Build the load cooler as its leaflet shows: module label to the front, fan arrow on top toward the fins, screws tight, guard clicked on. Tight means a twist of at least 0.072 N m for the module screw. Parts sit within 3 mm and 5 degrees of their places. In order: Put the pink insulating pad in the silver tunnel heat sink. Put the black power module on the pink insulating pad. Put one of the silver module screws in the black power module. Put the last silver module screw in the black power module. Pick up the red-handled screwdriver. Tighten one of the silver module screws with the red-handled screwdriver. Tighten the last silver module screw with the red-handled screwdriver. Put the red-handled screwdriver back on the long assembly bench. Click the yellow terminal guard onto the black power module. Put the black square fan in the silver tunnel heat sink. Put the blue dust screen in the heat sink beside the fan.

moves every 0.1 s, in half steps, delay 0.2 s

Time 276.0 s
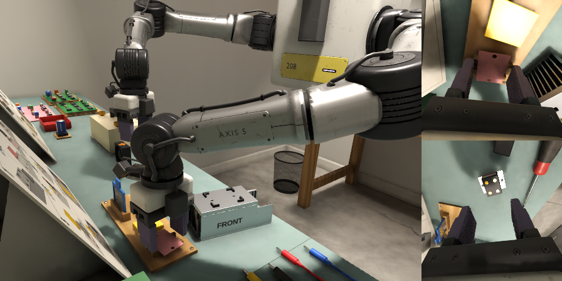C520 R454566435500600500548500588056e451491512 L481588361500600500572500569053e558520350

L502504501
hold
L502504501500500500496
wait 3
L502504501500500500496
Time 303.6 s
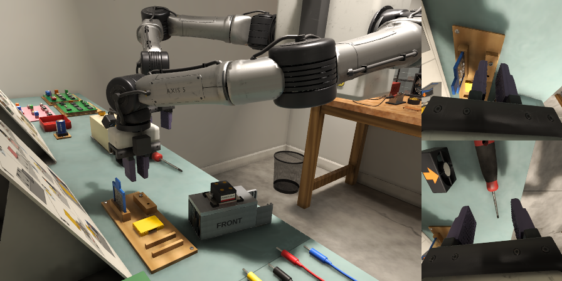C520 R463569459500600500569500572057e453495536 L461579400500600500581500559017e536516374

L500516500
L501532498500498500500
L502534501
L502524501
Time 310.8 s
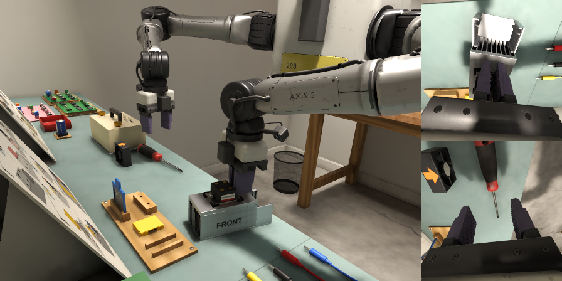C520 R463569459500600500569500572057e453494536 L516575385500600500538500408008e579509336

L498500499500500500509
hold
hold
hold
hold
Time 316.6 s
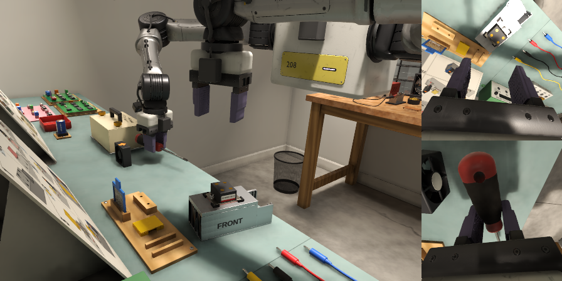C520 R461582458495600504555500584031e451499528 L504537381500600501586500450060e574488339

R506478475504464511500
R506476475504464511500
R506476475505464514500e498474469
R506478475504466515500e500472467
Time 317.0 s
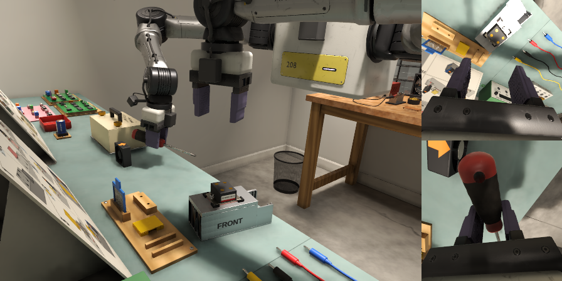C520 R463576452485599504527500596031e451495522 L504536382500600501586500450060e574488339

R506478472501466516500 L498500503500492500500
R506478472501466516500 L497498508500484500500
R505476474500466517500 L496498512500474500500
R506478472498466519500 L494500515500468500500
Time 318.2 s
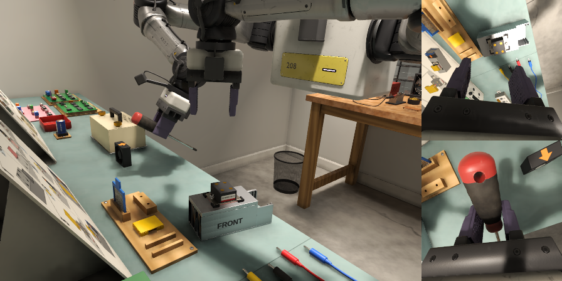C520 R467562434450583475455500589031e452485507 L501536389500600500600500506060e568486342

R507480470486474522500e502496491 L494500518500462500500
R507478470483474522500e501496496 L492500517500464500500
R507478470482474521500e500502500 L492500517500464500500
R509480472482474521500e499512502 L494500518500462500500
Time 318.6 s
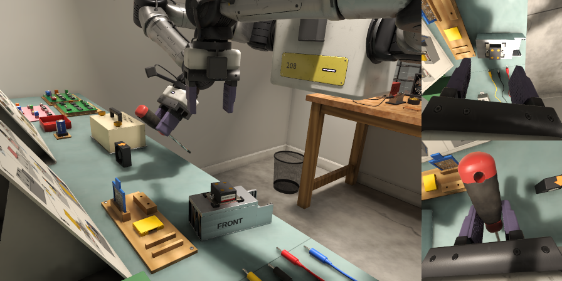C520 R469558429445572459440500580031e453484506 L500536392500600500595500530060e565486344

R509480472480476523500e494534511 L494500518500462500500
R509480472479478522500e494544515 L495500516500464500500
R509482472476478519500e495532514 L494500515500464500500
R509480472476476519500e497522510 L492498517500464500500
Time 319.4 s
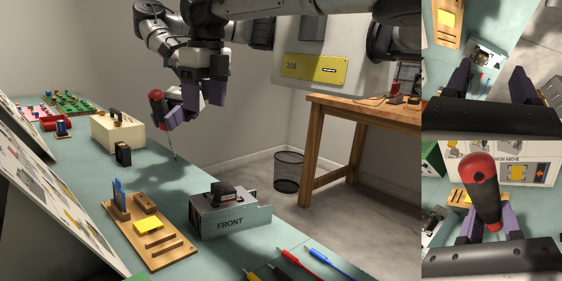C520 R473550416449536422416500554031e451495510 L497536400500600500565500576060e559483348

R511478476473478512500e498522509 L494498515501464498500
R510480477474480511500 L495500514501468498500
R509486482480482510500 L494500511500474500500
R508490486485486506500 L496500509500482500500
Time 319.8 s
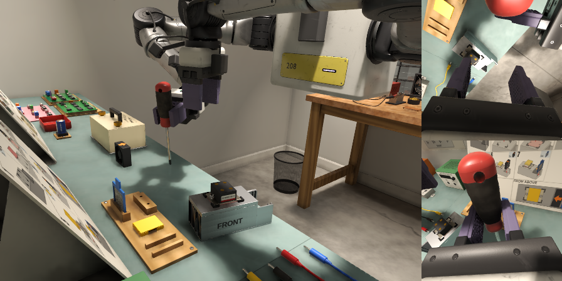C520 R475545410463512408407501538031e451500511 L495536404500600501541499591060e557482351

L498500506500490500500
R501496498497498500500
R500498500
hold
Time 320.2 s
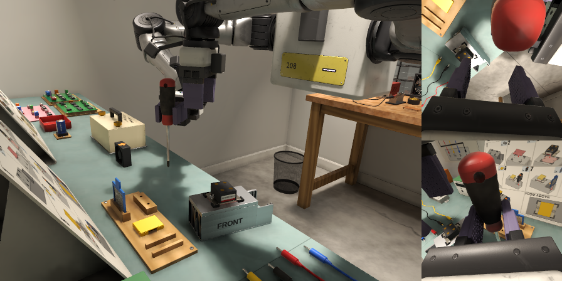C520 R476543408468505405405500532031e451502512 L495536405500600500532500595060e556482351

L497500500
L482500507499500502500
L465500514
L456500519499500502500
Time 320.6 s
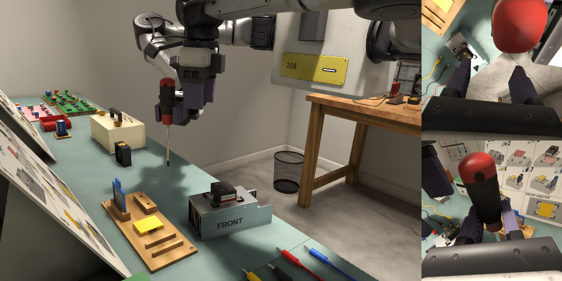C520 R477543408468505405405500532031e451502512 L493536405500600500532500595060e555482352

L454500518
L456500515
L459500514
L462500514e476496529
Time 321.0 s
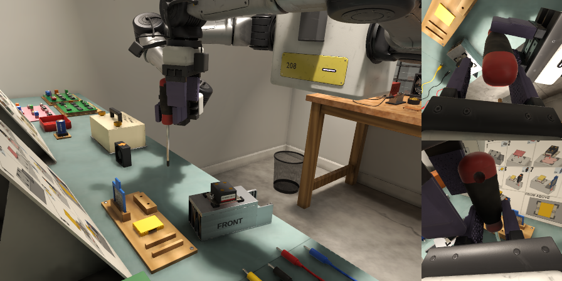C520 R476543408468505405405500532031e451502512 L483536409499600500532501595060e548483359

L468500513
L481500506
hold
hold
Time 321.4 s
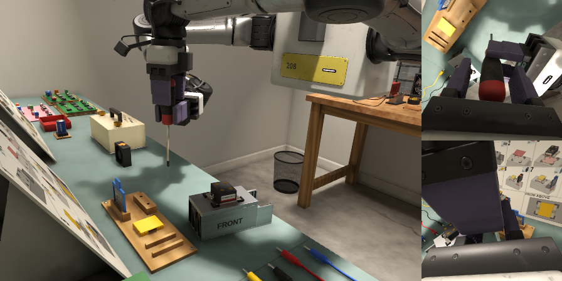C520 R476543408468505405405500532031e451502512 L477536411499600500532501595060e543483364

L500500500499500502460
L500498500499500502460
L500498500500500500460
L500500500500500500460
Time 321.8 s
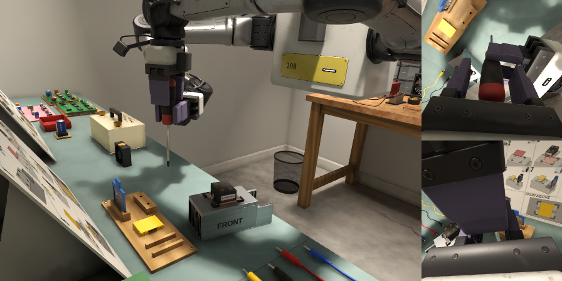C520 R476543408468505405405500532031e451502512 L477536411498600499532501595055e544483364

L500502500500500500460
L500500500500500500463
hold
hold
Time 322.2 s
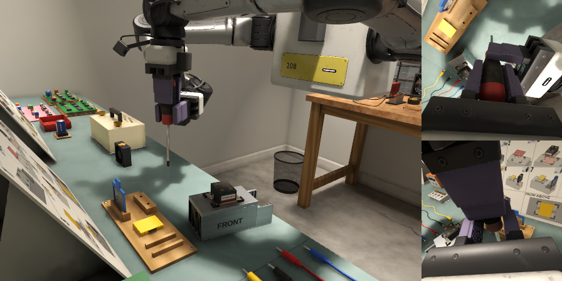C520 R476543408468505405405500532031e451502512 L477536411499600499532501595029e544483364

hold
hold
hold
hold
hold
R500500500500500500521
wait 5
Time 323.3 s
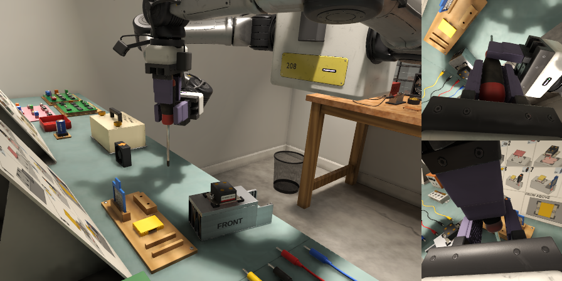C520 R476543408468505405405500532044e451502512 L477536411499600499532501595029e544483364

hold
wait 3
R507500520
R514500541e500500530
R517502558e501508548
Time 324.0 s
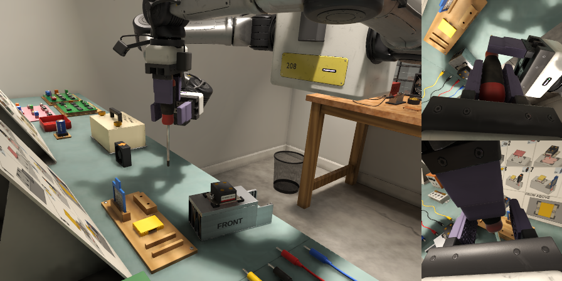C520 R477543409468505405405500532052e451503514 L477536411499600499532501595029e544483364

R513500562e505522566 L501500498
R496500565e509520584 L508498486500492500500
R477500563 L519496472500482500500
R470500553 L528496453501472498500
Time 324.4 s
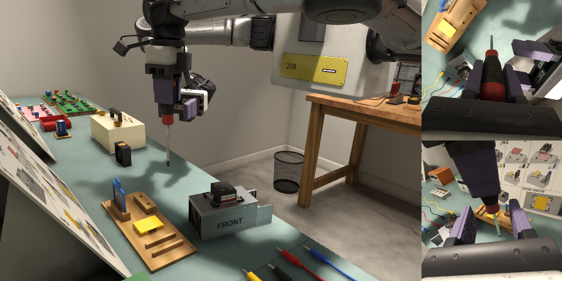C520 R479543421468505405405500532052e452505527 L477536411499600499532501595029e544483363

R474502541e517512570 L536496442501466498500
R486500522e513514542 L541492436501464498500
R495500506e505508516 L542492434500462500500
L541492433498460499500
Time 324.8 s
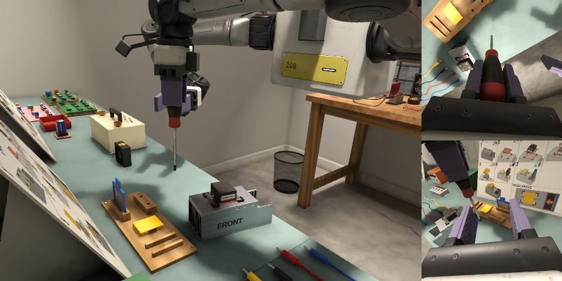C520 R474543431468505405405500532052e454507542 L484535400499600500511501599029e553482354

L539492434500460497500
L539494439501464498500e552492464
L538494443501466498500e551490469
L531494453500472500500
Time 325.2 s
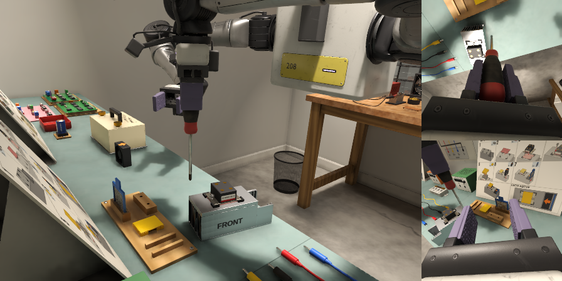C520 R473543432468505405405500532052e455507542 L493534387500600500482500598029e565480345

L521496466500480500500
L510498483500490500500
hold
hold
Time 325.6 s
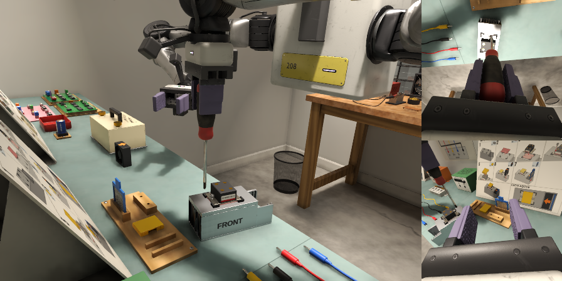C520 R474543432468505405405500532052e455507542 L499533378500600500464500593029e572479342

L509504502500498500500
L519510504500496500500
L516512505500496500500
L508512503
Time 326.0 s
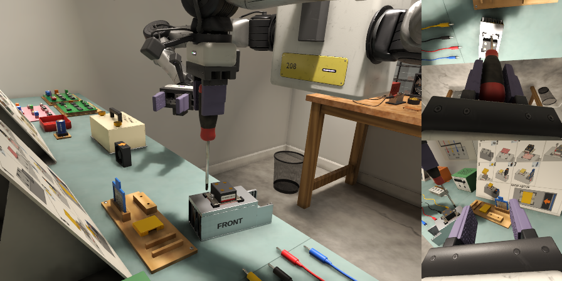C520 R473543432468505405405500532052e455507542 L500534378500600500463500593029e573480341

L500512500
L500512500
L500508500
hold
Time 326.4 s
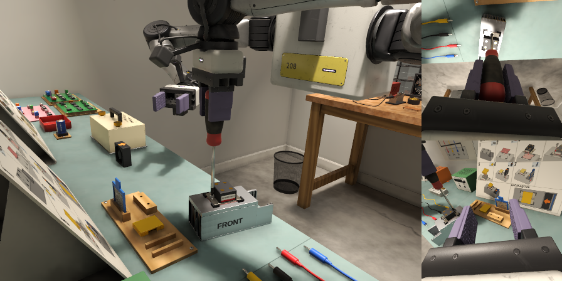C520 R473543432468505405405500532052e455507542 L502536378500600500462500592029e573481340

hold
L500506500500542500500
L500504500500584500500e498508499
L500504500500602500500
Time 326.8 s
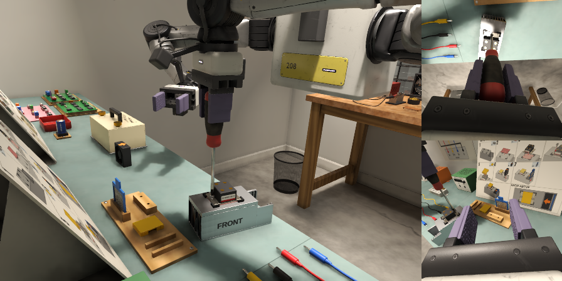C520 R473543431468505405405500532052e455507542 L502536378500600500472500596029e573482340

L500504500500604500500
L500504500500604500500e502510497
L502504501500604500500
L502504501500604500500
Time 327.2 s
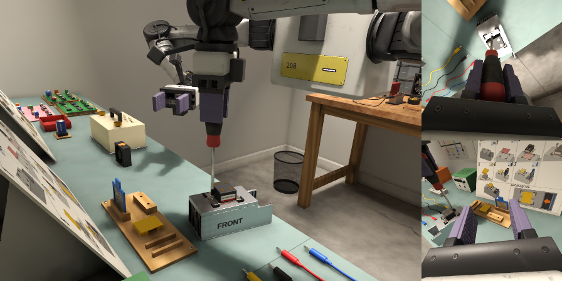C520 R473543432468505405405500532052e455507542 L502536378501600500545500589029e573484340

L500504500500606500500e501508498
L500502500500606500500
L500502500500604500500
L500502500500604500500e502508497
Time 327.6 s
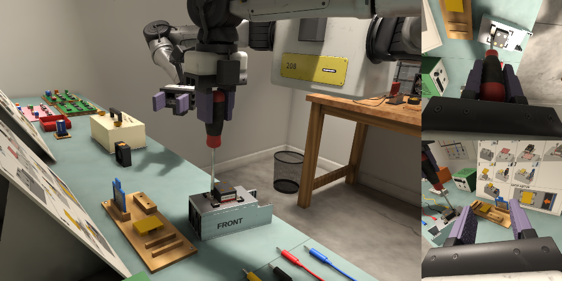C520 R473543431468505405405500532052e455507542 L502537378501600500594499533029e573486340

L500502500500604500500
L500502500502604501500
L500502500502602501500e501508498
L500502500500604500500
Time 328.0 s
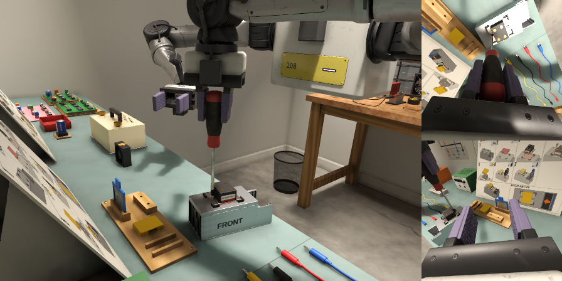C520 R473543431468505405405500532052e455507542 L502537379501600500591499459029e573488339

L500502500500604500500
L500502500502604501500e501508498
L501502498502596501500
L500496500500562503500
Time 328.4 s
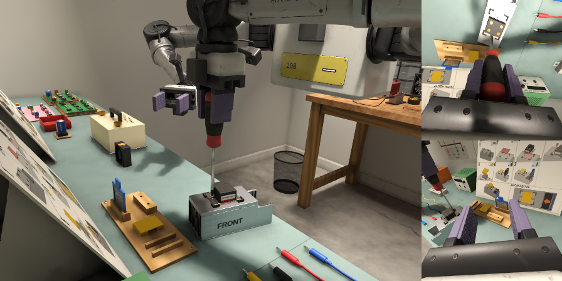C520 R473543432468505405405500532052e455507542 L502537379501600500538500407029e573489339

L500490500499520502500
L500488500500488500500
L500492500500466500500e502486501
L500498500500436500500
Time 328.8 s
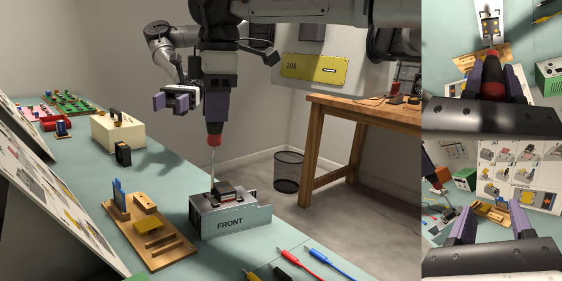C520 R473543432468505405405500532052e455507542 L502535379500600500515500401029e573489339

L500500500500410500500
L499500502500396500500
L497498500500394500500e498486503
L498498499500394500500
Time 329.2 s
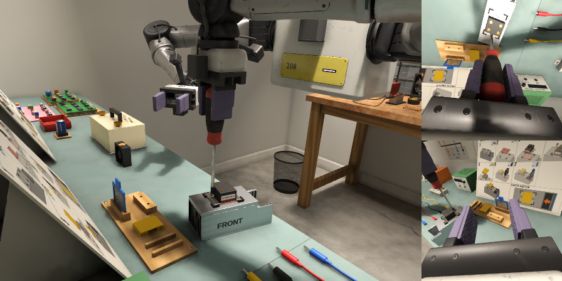C520 R474543432468505405405500532052e455507542 L502535379500600500568500427029e573488339

L501498498500394500500
L500500500500394500500
L500500500500394500500e502488501
L500500500500396500500
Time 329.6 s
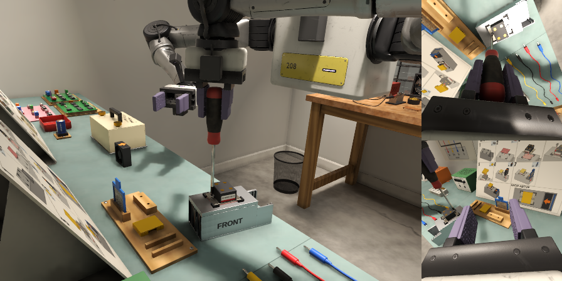C520 R474543432468505405405500532052e455507542 L502535378500600500600500496029e573486339

L500500500500394500500
L500500500500394500500e498490503
L500500500500394500500
L500498500500394500500
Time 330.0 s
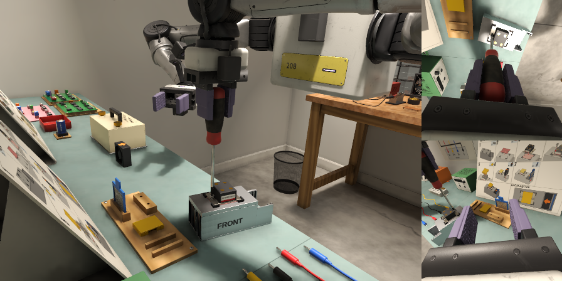C520 R474543432468505405405500532052e455507542 L502535378500600500567500574029e573483340

L500500500500394500500e500486503
L500498500500394500500
L500498500500394500500
L500500500500394500500e499484504
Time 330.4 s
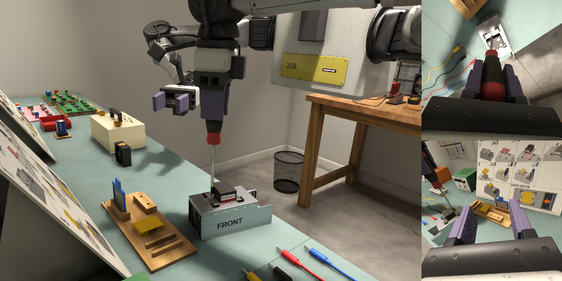C520 R473543432468505405405500532052e455507542 L502535378500600500506500600029e574481340

L500500500500394500500
L500498500500396500500
L500500500500396500500
L500500500500394500500e499484504
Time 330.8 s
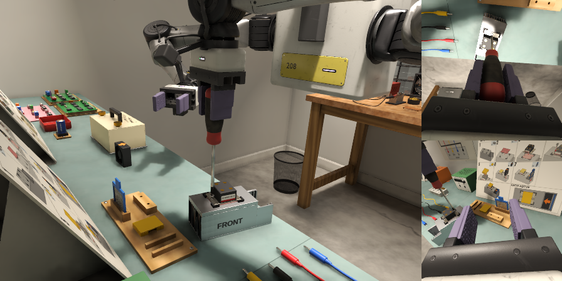C520 R473543432468505405405500532052e455507542 L502535378500600500434500575029e573478341

L500500500500394500500
L500498500500394500500
L501500498500400500500e502484504
L501502498500438500500
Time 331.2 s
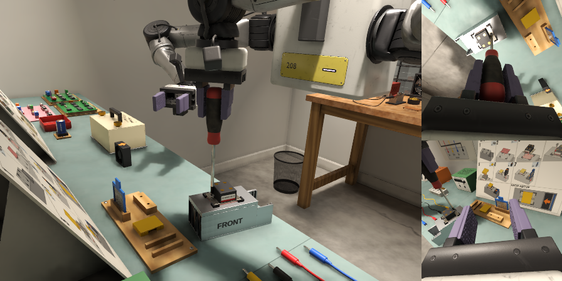C520 R473543432468505405405500532052e455507542 L502535379500600500400500507029e573476342

L500506500500476500500
L500510500
L500510500
hold
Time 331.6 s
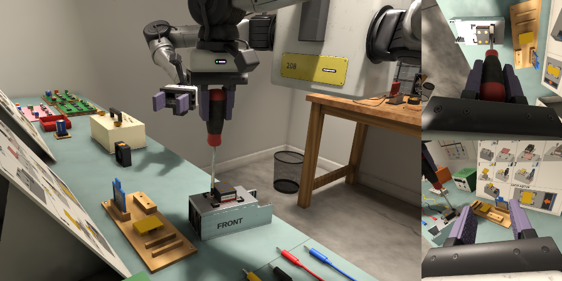C520 R473543432468505405405500532052e455507542 L502536378500600500402500479029e573474342

hold
L500502500500546500500
L500502500500590500500
L500502500500608500500e501514496
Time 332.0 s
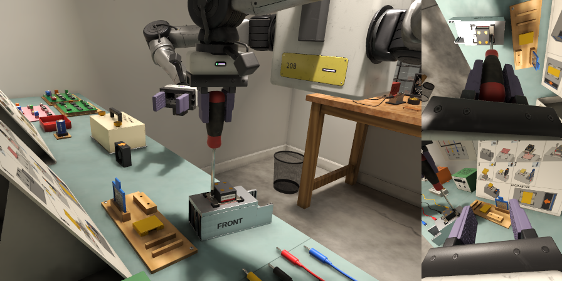C520 R473543431468505405405500532052e455507542 L502537378500600500400500491029e573475342

L500502500500610500500
L500502500500610500500
L500502500500608500500e500512497
L500502500500610500500
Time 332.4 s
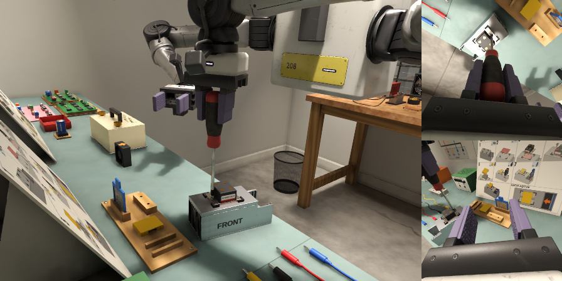C520 R473543432468505405405500532052e455507542 L502537378500600500424500565029e573479341

L500502500500610500500
L500502500500608500500e500512497
L500502500500608500500
L500502500500610500500
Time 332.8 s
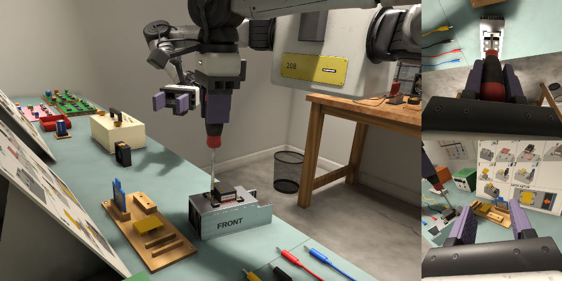C520 R473543432468505405405500532052e455507542 L502537378500600500503500600029e573481340

L500502500500610500500e498510499
L500502500500610500500
L500502500500608500500
L500502500500608500500e501508498
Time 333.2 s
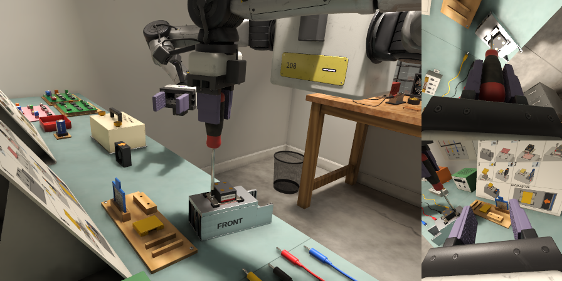C520 R473543431468505405405500532052e455507542 L502537378500600500568500574029e573484340

L500502500500608500500
L500502500500610500500
L500502500500610500500e502510497
L500502500500608500500
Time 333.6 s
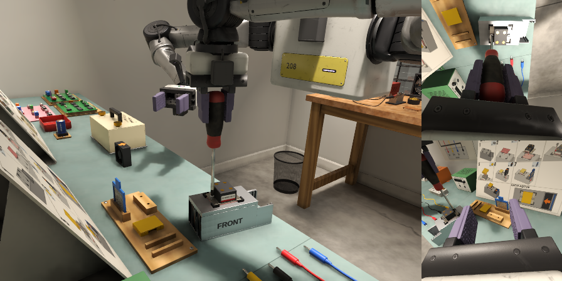C520 R473543431468505405405500532052e455507542 L502537379500600500600500503029e573486340

L500502500500608500500e501506498
L500502500500610500500
L500502500502610501500
L500502500502608501500e501506498
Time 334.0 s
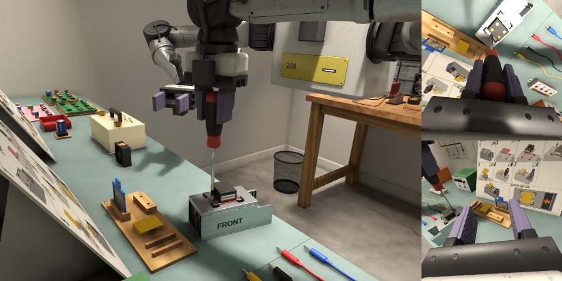C520 R473543431468505405405500532052e455507542 L502537379501600500572499430029e573487339

L500502500502600501500
L500496500500566500500
L500490500500522500500
L500488500500488500500
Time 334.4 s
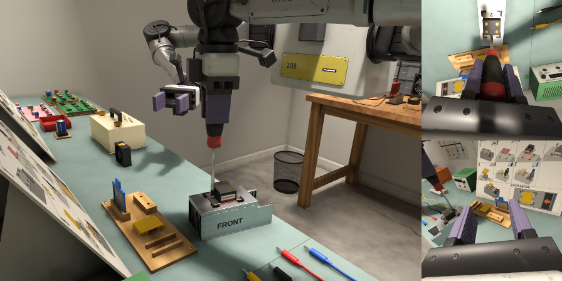C520 R473543432468505405405500532052e455507542 L502537379501600500511500401029e573489339

L500492500499466502500
L500498500499436502500e503492500
L500500500500410500500
L498498499500396500500e498488503
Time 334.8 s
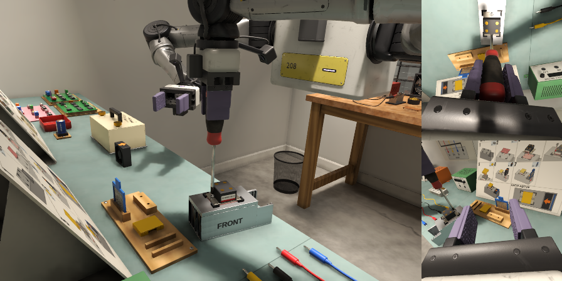C520 R473543432468505405405500532052e455507542 L502535379500600500544500410029e573487339

L498498499500394500500
L500500500500394500500
L502500501500394500500e502488501
L500500500500394500500
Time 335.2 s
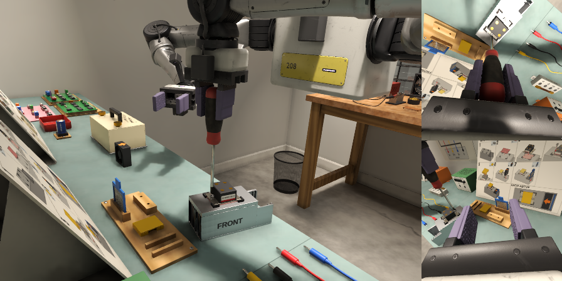C520 R473543431468505405405500532052e455507542 L502535378500600500591500458029e573486339

L498498499500396500500
L500500500500394500500e498490503
L500500500500394500500
L500500500500394500500
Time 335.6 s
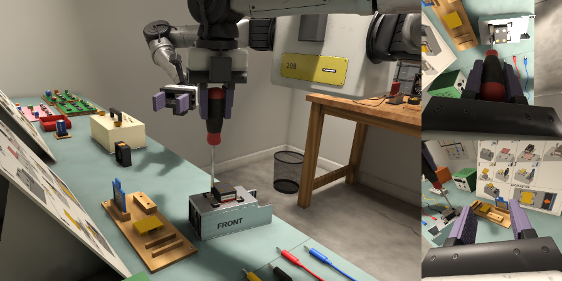C520 R473543432468505405405500532052e455507542 L502535378500600500590500543029e573484340

L500500500500394500500e500486503
L500498500500394500500
L500498500500394500500
L500500500500394500500e500488503
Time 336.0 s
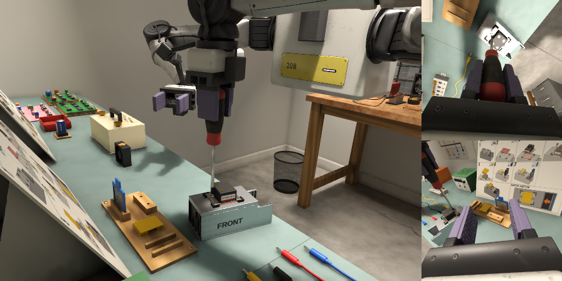C520 R473543432468505405405500532052e455507542 L502535378500600500543500590029e573481340

L500500500500394500500
L500498500500394500500
L500500500500394500500e499484504
L500500500500394500500
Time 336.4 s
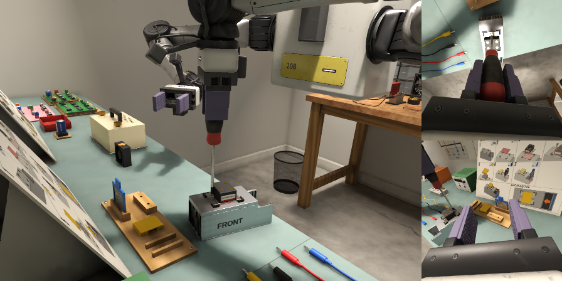C520 R473543432468505405405500532052e455507542 L502535378500600500467500595029e574479341

L500498500500396500500
L500500500500396500500e499486504
L500500500500394500500
L501498498500394500500
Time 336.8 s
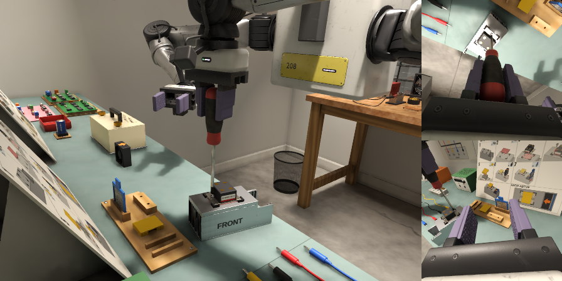C520 R473543432468505405405500532052e455507542 L502536379500600500407500536029e573476342

L501500498500400500500e501482506
L500504500500436500500
L499506502
L500508500
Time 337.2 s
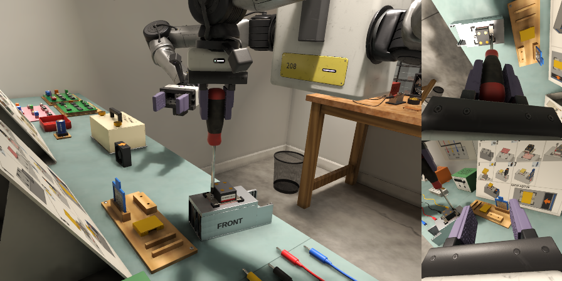C520 R474543431468505405405500532052e455507542 L502536378500600500402500481029e573473343

L500508500
L500506500500500500500
hold
hold
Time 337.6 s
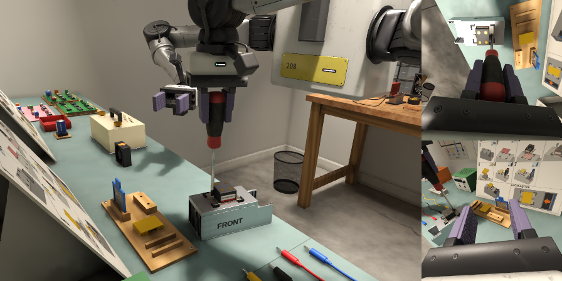C520 R473543431468505405405500532052e455507542 L502537378500600500402500479029e573473343

L500502500500544500500
L500502500500590500500
L500502500500608500500e502516494
L500502500502610501500
L500502500502610501500
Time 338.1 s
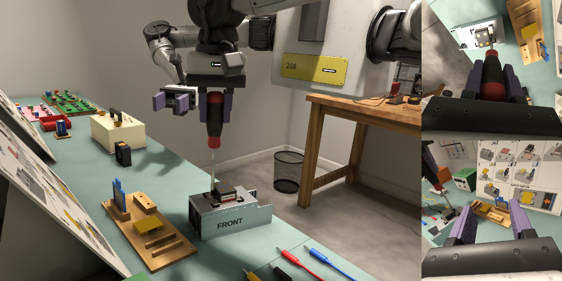C520 R473543432468505405405500532052e455507542 L502537378500600500402500520029e573476342

L500502500500610500500e501512496
L500502500500610500500
L500502500500610500500
L500502500500610500500e498512499
